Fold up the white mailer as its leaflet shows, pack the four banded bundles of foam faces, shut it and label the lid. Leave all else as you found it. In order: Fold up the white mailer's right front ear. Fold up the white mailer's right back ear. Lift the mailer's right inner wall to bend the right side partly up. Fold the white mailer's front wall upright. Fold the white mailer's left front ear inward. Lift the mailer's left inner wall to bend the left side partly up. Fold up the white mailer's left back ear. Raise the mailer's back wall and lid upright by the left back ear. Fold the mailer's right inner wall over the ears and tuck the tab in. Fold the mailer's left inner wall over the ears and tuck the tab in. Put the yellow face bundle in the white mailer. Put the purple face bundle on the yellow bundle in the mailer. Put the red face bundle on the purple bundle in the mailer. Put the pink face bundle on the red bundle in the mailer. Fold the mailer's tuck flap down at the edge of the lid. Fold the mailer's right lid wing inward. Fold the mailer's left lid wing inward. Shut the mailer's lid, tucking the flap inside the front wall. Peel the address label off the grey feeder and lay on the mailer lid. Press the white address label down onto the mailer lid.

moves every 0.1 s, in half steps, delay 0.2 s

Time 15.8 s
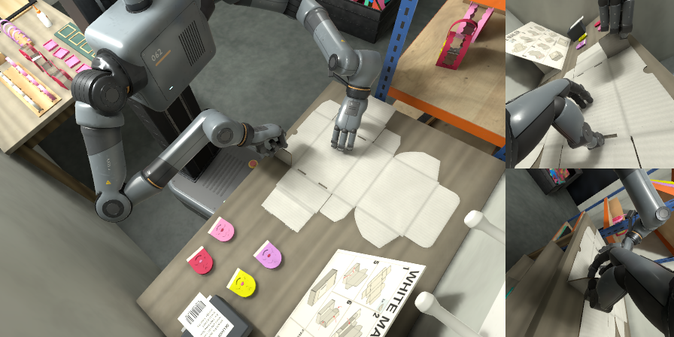C560 R489704376534590473576490564000t518543603i525558606m506545563r487541558e379684334 L539712391501600499536501593063t516495623i527414624m506415624r484420621e512666492

Rt503511496i499486493r500501499
Rt503511495i499486492r500501499
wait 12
R506512494503502508500
R510506494510502515500
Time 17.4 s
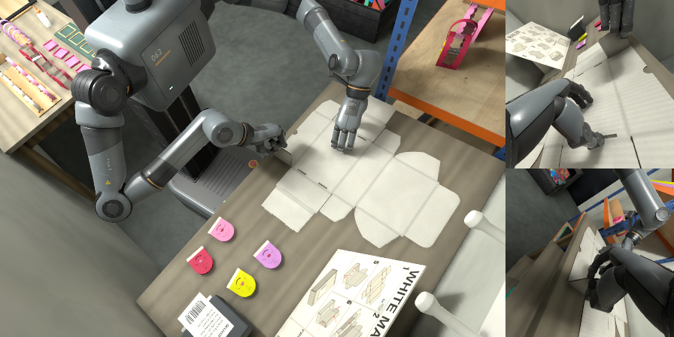C560 R489704376534590473576490564000t518543603i525558607m506545563r486543556e379684334 L539712391501600499536501593063t516495623i527414624m506415624r484420621e512666492

R515500490517500523500t504512494i499485491
R521494484520500528500
R523488481523502528500
R525488480525502529500
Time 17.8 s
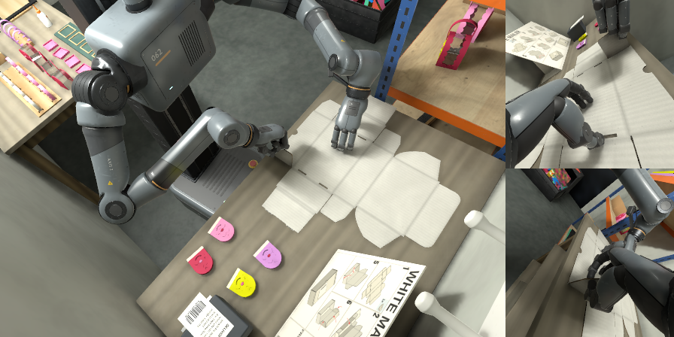C560 R490703376523595481577494564000t518542604i525557607m506545563r486543556e383683332 L539712391501600499536501593063t516494623i527414624m506415624r484420621e512666492

R523490481524502527500
R521492484518500522500
R519494488515502517500t504514493
R518494487515502517500
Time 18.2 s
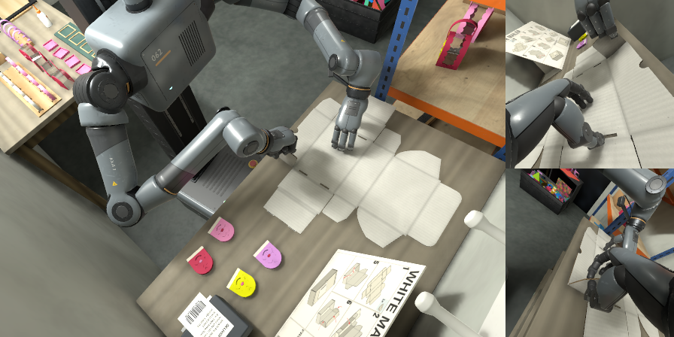C560 R492701374504600497578499563000t518542605i525556607m506545563r486543556e393679328 L539712391501600499536501593063t517494623i527414624m506415624r484420621e512666492

R518496487513502518500
R520498487514500519500
R521498484516502518500
R521498484516502518500 L500522504
